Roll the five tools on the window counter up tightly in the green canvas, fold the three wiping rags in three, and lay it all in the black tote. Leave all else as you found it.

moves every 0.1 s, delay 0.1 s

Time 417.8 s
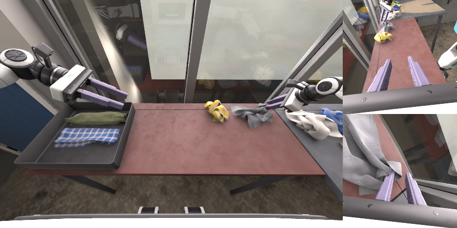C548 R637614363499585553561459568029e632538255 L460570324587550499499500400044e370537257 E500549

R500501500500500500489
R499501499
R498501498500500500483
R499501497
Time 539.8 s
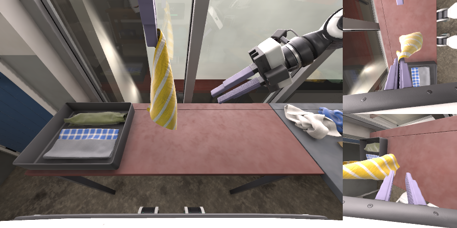C548 R539563321431572509572570497030e630520255 L491523321500598521499521402002e426485281 E500549

R504503501512489503500
R504504501511489503500e503503495
R504504501511489502500e502503497
R503504501512489502500
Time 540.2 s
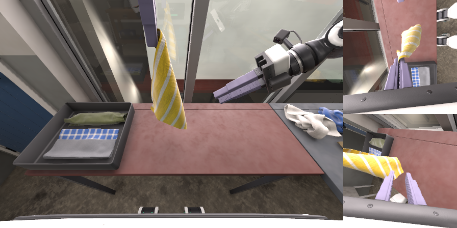C548 R541565321426567510567571521030e632523252 L491523321500598521499521402002e426485281 E500549

R503505501512489503500
R502504501511489503500
R502504501511489502500
R501504500512489502500
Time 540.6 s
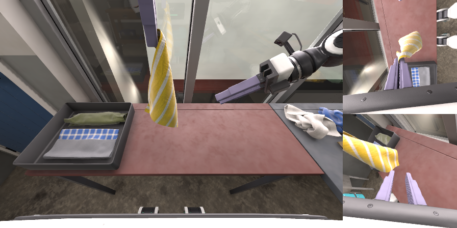C548 R542566322423563508559567545030e633526252 L491523321500598521499521402002e426485281 E500549

R501503500512489503500
R501502501512489503500
R500503501512490502500
R499503501513491502500
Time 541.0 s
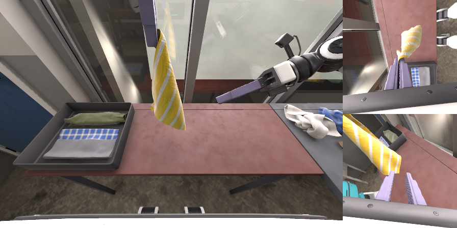C548 R542568322419558506547559565030e633529252 L491523321500598521499521402002e426485281 E500549

R500502501513491502500
R500501501513491502500
R499502501513491502500
R499502501513491503500
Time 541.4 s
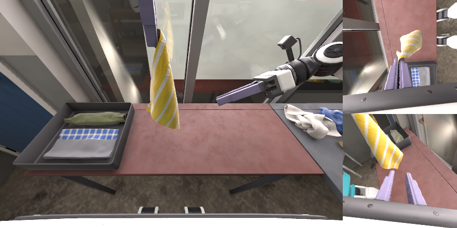C548 R542569322417555505535546582030e633531252 L491523321500598521499521402002e426485281 E500549

R499502501513491503500
R499502500513491502500e500501500
R498501501513492502500
R497501501513492503500
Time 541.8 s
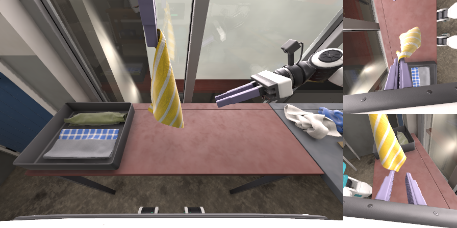C548 R542570323414551504522529593030e633533252 L491523321500598521499521402002e426485281 E500549

R497502500513491502500
R497501501513491502500
R497501501513491502500
R497501501511492502500
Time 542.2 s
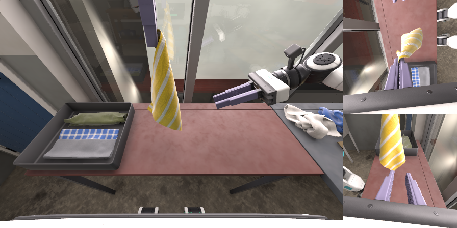C548 R540570323412547503508510599030e632534254 L491523321500598521499521402002e426485281 E500549

hold
hold
hold
hold
